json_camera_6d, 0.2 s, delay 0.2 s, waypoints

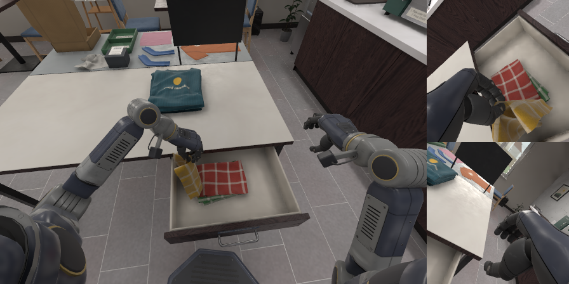R 291 -15 529, -3 24 97, -7 -97 24, 52, tips 15 13 124, 21 80 126, 4 80 125, -13 81 122, -27 83 109. L -82 59 625, -9 62 78, -99 6 -16, 0, tips 16 -43 123, 21 -58 125, 3 -57 125, -12 -52 122, -27 -54 109. Base. Head 5 52. Camera 1430, 0 -61 -79
{"right": {"position": [0.291, -0.015, 0.529], "rotation": [-0.997, 0.063, -0.049, -0.073, -0.968, 0.241], "gripper": 0.052, "thumb": [0.015, 0.013, 0.124], "index": [0.021, 0.080, 0.126], "middle": [0.004, 0.080, 0.125], "ring": [-0.013, 0.081, 0.122], "little": [-0.027, 0.083, 0.109]}, "left": {"position": [-0.082, 0.059, 0.625], "rotation": [0.142, 0.783, -0.606, -0.986, 0.058, -0.156], "gripper": 0.000, "thumb": [0.016, -0.043, 0.123], "index": [0.021, -0.058, 0.125], "middle": [0.003, -0.057, 0.125], "ring": [-0.012, -0.052, 0.122], "little": [-0.027, -0.054, 0.109]}, "base": [0.000, 0.000, 0.000], "head": [0.087, 0.907]}

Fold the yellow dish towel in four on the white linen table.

{"right": {"position": [0.291, -0.015, 0.529], "rotation": [-0.997, 0.063, -0.048, -0.073, -0.967, 0.246], "gripper": 0.051, "thumb": [0.015, 0.013, 0.124], "index": [0.021, 0.081, 0.125], "middle": [0.004, 0.081, 0.125], "ring": [-0.013, 0.082, 0.122], "little": [-0.027, 0.084, 0.109]}, "left": {"position": [-0.061, 0.084, 0.661], "rotation": [0.142, 0.780, -0.609, -0.982, 0.032, -0.188], "gripper": 0.000, "thumb": [0.017, -0.059, 0.116], "index": [0.020, -0.046, 0.121], "middle": [0.005, -0.053, 0.123], "ring": [-0.012, -0.053, 0.122], "little": [-0.027, -0.054, 0.109]}, "base": [0.000, 0.000, 0.000], "head": [0.086, 0.907]}
